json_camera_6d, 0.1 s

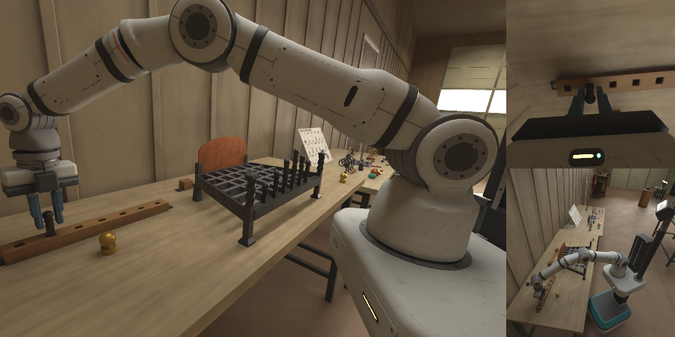R -435 110 505, -6 96 26, 60 -17 78, 22. Base. Camera 329, 7 -96 -26
{"arm": {"position": [-0.435, 0.110, 0.505], "rotation": [-0.795, -0.209, 0.570, 0.604, -0.173, 0.778], "gripper": 0.022}, "base": [0.000, 0.000, 0.000]}

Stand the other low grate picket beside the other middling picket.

{"arm": {"position": [-0.435, 0.110, 0.505], "rotation": [-0.795, -0.208, 0.570, 0.603, -0.174, 0.778], "gripper": 0.000}, "base": [0.000, 0.000, 0.000]}
